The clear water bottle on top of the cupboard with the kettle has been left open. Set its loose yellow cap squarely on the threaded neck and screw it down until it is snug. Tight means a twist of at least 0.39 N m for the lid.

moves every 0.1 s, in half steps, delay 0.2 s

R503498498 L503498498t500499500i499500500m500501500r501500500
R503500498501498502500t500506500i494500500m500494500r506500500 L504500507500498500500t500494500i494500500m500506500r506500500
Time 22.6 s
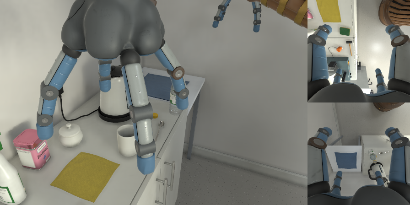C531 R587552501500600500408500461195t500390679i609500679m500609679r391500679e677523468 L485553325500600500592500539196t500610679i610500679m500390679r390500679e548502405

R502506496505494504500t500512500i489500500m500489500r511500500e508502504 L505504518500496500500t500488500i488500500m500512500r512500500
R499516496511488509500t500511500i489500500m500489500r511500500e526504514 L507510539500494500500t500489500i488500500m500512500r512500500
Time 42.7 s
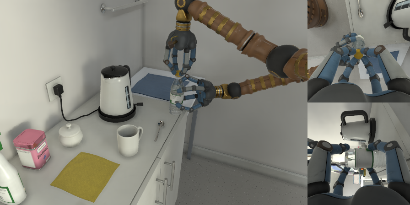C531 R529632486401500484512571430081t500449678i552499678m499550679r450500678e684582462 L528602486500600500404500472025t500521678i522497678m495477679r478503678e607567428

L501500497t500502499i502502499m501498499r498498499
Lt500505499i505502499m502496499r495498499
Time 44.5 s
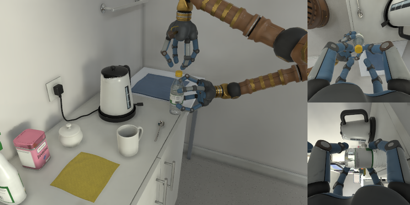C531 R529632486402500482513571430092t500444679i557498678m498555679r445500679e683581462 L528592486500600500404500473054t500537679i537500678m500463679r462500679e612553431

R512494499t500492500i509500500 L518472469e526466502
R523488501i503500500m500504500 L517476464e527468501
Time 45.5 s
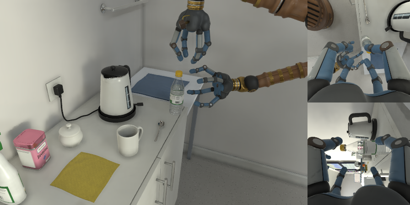C531 R551623490401500483512571430134t500423679i577500678m500577679r423500679e709576471 L536580471500600501404500473055t500537679i537500678m500463679r462500679e630531431

R514492500
hold
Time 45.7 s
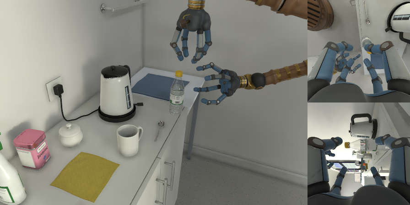C531 R558620491401500483512570430134t500423679i577500678m500577679r423500679e716573473 L536579470499600500404500473055t500537679i537500678m500463679r462500679e630530431

hold
R501498497
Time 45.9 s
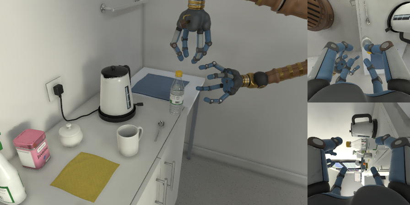C531 R560619492401500483512571430134t500423679i577500678m500577679r423500679e718572473 L536580471499600500404499473055t500537679i537500678m500463679r462500679e631530430

hold
L501498497
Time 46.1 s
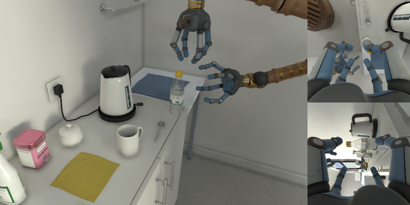C531 R560619492402500482513571430134t500423679i577500678m500577679r423500679e718572473 L536580471499600500404499473055t500537679i537500678m500463679r462500679e631530431

hold
R498500497
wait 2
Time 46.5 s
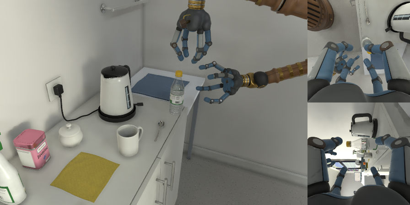C531 R560619492402500482513571430134t500423679i577500678m500577679r423500679e718572473 L536580471499600500404499473055t500537679i537500678m500463679r462500679e631530430

hold
hold
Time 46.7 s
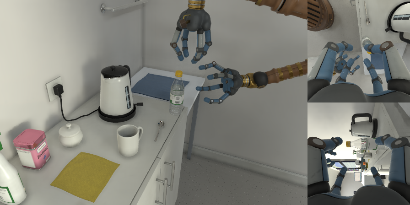C531 R560619492402500482513571430134t500423679i577500678m500577679r423500679e718572473 L536580471499600500404499473055t500537679i537500678m500463679r462500679e631530431

hold
hold
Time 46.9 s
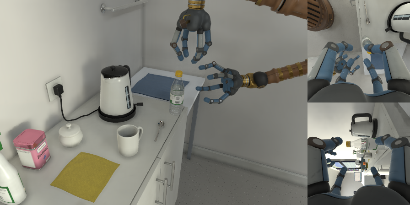C531 R560619492402500482513571430134t500423679i577500678m500577679r423500679e718572473 L536580471499600500404499473055t500537679i537500678m500463679r462500679e631530431

hold
hold
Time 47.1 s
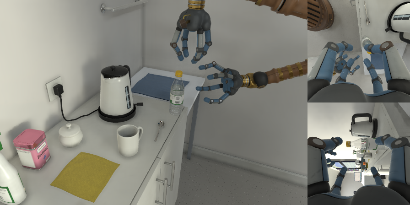C531 R560619492402500482513571430134t500423679i577500678m500577679r423500679e718572473 L536580471499600500404499473055t500537679i537500678m500463679r462500679e631530431

hold
hold
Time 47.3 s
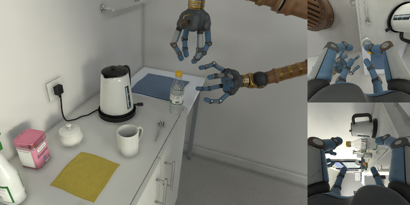C531 R560619492402500482513571430134t500423679i577500678m500577679r423500679e718572473 L536580471499600500404499473055t500537679i537500678m500463679r462500679e631530431

done
